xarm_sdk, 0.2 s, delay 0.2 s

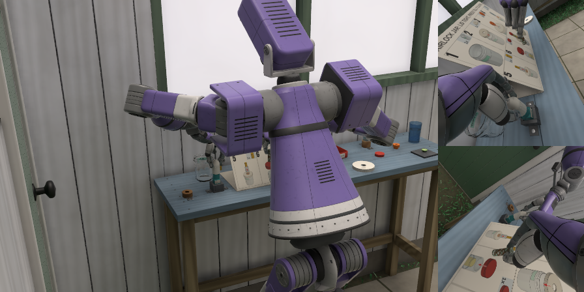R 429 -124 146, 43 -1 -90, 2 100 0, 2, tips 15 34 124, 16 58 126, 7 45 62, -10 43 56. L 478 81 114, 0 1 -100, -32 95 1, 22, tips 15 -28 124, 23 -66 125, 6 -65 125, -10 -42 56. Base. Camera -1179 708 863, 87 -34 -36, -37 -93 -3
right.set_servo_cartesian([428.9, -124.0, 145.7, -179.8, 25.5, 178.8])
right.set_gripper_position(19)
right.move_thumb(15.3, 34.3, 124.3)
right.move_index(15.8, 57.9, 125.8)
right.move_middle(6.6, 45.1, 62.3)
right.move_ring(-10.0, 42.6, 55.7)
left.set_servo_cartesian([478.1, 81.0, 113.9, 179.6, 0.0, -161.5])
left.set_gripper_position(197)
left.move_thumb(15.4, -28.1, 124.2)
left.move_index(23.4, -65.9, 125.1)
left.move_middle(6.4, -64.9, 124.8)
left.move_ring(-9.9, -42.3, 56.0)
base.move(0.0, 0.0, 0.0)

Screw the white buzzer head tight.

right.set_servo_cartesian([429.3, -123.8, 145.9, -179.8, 25.6, 178.8])
right.set_gripper_position(0)
right.move_thumb(15.9, 46.0, 121.1)
right.move_index(17.9, 45.3, 121.5)
right.move_middle(6.6, 45.1, 62.2)
right.move_ring(-10.0, 42.7, 55.6)
left.set_servo_cartesian([478.2, 80.9, 113.9, 179.6, -0.1, -200.6])
left.set_gripper_position(63)
left.move_thumb(16.5, -44.8, 119.2)
left.move_index(22.8, -56.9, 122.3)
left.move_middle(6.3, -58.2, 122.6)
left.move_ring(-9.9, -41.9, 56.2)
